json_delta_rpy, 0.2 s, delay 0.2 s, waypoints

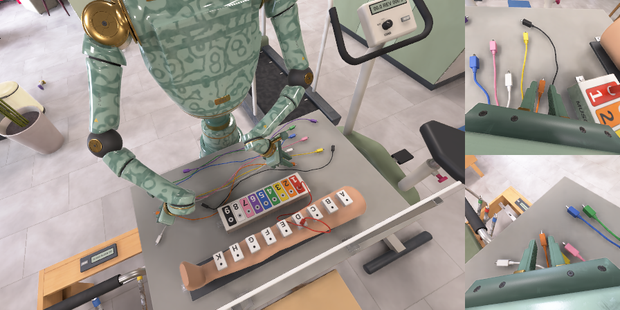R 333 -368 33, -35 -54 -77, -84 55 0, 23. L 356 180 31, 30 63 -71, 90 -43 0, 23. Base. Camera 716 -163 825, -52 15 -84, 40 91 -9

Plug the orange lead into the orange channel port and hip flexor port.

{"right": {"position": {"x": -5.0, "y": -6.8, "z": -14.6}, "rotation": {"roll": 0.3, "pitch": -0.4, "yaw": 0.7}}, "left": {"position": {"x": 2.5, "y": 6.4, "z": -13.3}, "rotation": {"roll": -0.1, "pitch": 0.0, "yaw": 0.0}}, "base": {"forward": 0.2, "left": 0.2, "turn_left": 0.0}}
